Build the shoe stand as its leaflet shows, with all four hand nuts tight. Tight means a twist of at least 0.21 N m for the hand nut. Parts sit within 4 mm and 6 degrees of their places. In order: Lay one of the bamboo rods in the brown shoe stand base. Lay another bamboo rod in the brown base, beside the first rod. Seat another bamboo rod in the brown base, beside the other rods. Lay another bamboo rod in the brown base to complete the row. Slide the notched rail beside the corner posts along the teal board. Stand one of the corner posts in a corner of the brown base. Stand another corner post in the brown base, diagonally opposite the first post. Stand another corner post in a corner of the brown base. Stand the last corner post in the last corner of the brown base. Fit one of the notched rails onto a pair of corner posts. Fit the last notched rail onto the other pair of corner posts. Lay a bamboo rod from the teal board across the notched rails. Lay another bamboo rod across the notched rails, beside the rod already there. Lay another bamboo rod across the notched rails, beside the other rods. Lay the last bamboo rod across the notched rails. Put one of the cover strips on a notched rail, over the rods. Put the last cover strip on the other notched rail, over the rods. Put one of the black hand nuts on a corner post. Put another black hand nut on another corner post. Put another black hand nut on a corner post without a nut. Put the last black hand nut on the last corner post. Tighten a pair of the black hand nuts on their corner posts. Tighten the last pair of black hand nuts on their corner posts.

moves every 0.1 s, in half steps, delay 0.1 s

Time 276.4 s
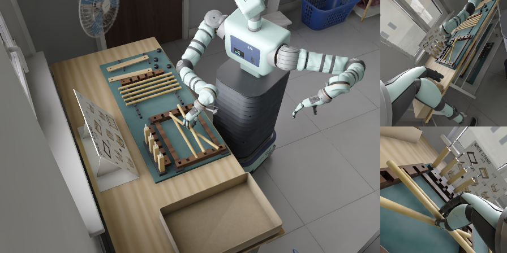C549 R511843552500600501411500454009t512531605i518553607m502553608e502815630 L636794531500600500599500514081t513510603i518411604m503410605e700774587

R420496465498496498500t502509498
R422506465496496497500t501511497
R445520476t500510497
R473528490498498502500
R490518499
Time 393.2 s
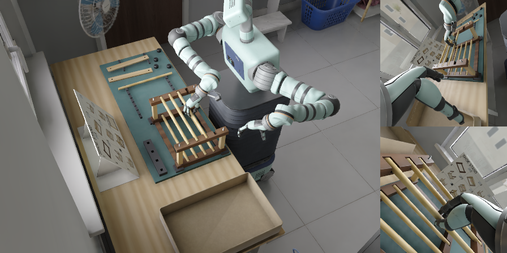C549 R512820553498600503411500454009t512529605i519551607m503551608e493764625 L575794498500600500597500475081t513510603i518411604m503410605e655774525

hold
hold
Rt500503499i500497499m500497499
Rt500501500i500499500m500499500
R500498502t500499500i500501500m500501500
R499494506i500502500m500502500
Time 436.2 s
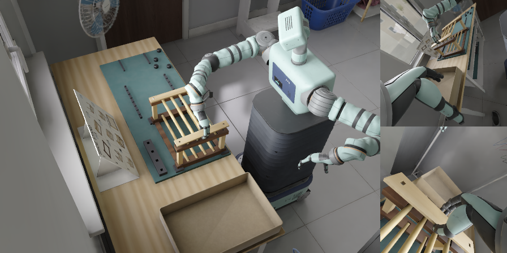C549 R524811516496600500537502407030t512519604i518561606m503562607e534786605 L631794459500600500597500475081t513510603i518411604m503410605e711774486

R501504506492502501500
R501504506490502501500
R503504506490502501500
R501502504492502501500
hold
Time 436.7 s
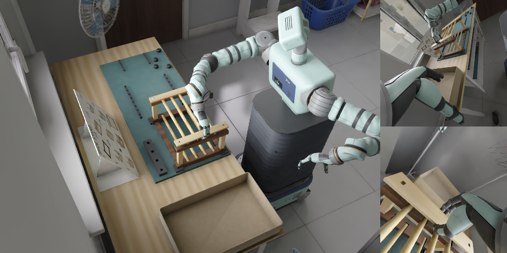C549 R524813517495600494535496407030t512519604i518561606m503562607e532789608 L630794459500600500597500475081t513510603i518411604m503410605e711774486

R502496502
hold
hold
R501500504
R502504502502500500500
R502504502
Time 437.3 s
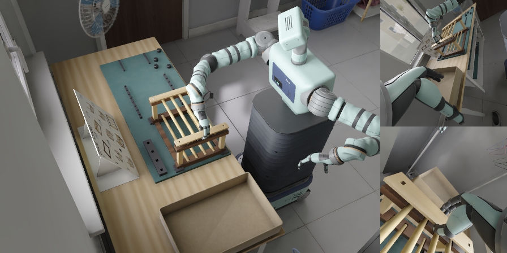C549 R524813517495600492535495406030t512519604i518561606m503562607e532790609 L631794459500600500597500475081t513510603i518411604m503410605e711774486

R502502502
R502502502
R502502502
hold
hold
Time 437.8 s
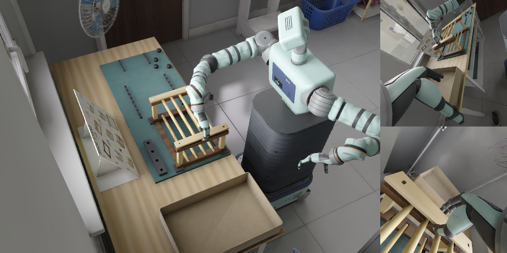C549 R525815516495600493535496406030t512519604i518561606m503562607e532791609 L630794459500600500597500475081t513510603i518411604m503410605e711774486

hold
R501486504
R501478504
R502476502
R502478502
R501486504
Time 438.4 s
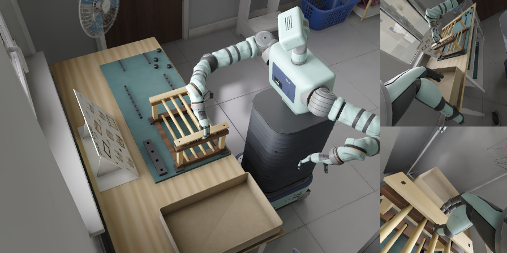C549 R525812516495600493535495406030t512519604i518561606m503562607e532789608 L630794459500600500597500475081t513510603i518411604m503410605e711774486

hold
hold
R502496502
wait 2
R502502502
R502508502498500500500
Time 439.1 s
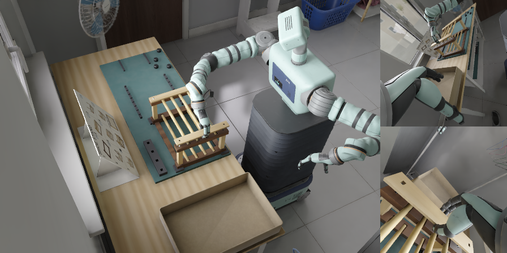C549 R525811516495600493535495406030t512519604i518561606m503562607e532788608 L631794459500600500597500475081t513510603i518411604m503410605e711774486

R499510504
R499508504
R502506502
R502506502
R502504502
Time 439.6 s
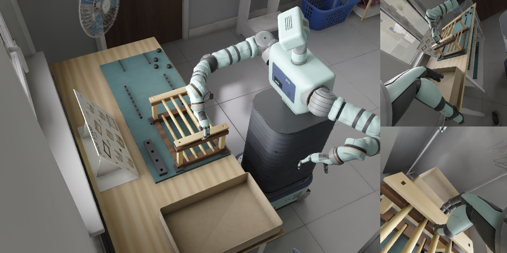C549 R524814516495600492535495406030t512519604i518561606m503562607e532790609 L630794459500600500597500475081t513510603i518411604m503410605e711774486

R501502504
R501500504
hold
hold
R502504502
R502510502
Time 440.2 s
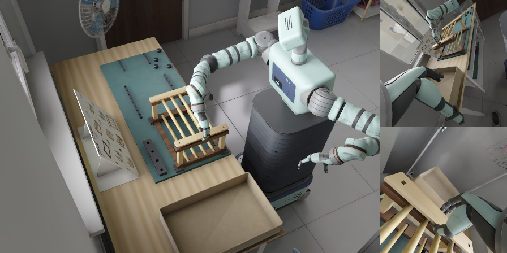C549 R524815516495600492535495406030t512519604i518561606m503562607e532791609 L630794459500600500597500475081t513510603i518411604m503410605e711774486

R501510504
R501508504
R500504502
hold
hold
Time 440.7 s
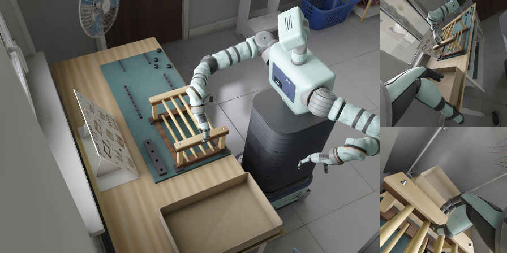C549 R524818516495600492535495406030t512519604i518561606m503562607e533793609 L630794459500600500597500475081t513510603i518411604m503410605e711774486

hold
Rt501505499i500498499m500497499
R501496504t500501500i500500501m500499500
Rt500499500i500501500m500501500
R501492504t500498500i500502500m500502500
R501478504t500498500m500502500
R498464512t500497500i500503500m500503500
R490464541500506500500t500496501i500504500m500505499
